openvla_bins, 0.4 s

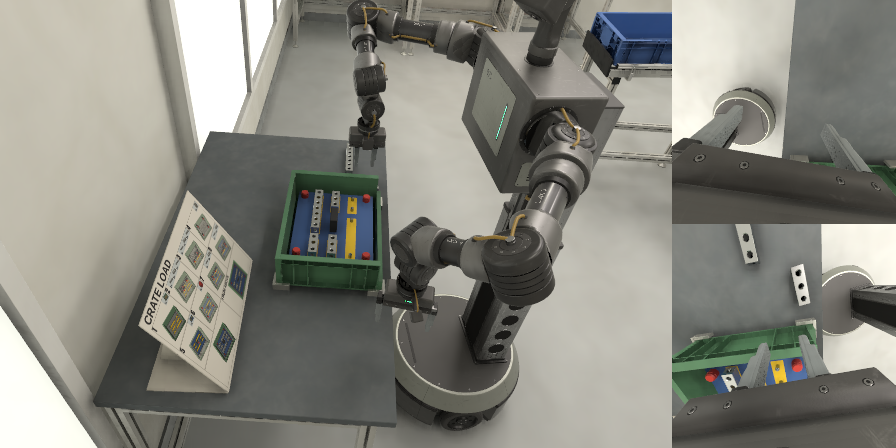R 91 -201 1595, -6 73 69, 100 2 6, 41. L 163 236 1197, -5 73 68, -98 -17 12, 110. Base. Camera 1096, 5 -73 -68

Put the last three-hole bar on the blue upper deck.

150 142 185 128 124 125 97 128 128 128 128 128 128 255 128 128 128
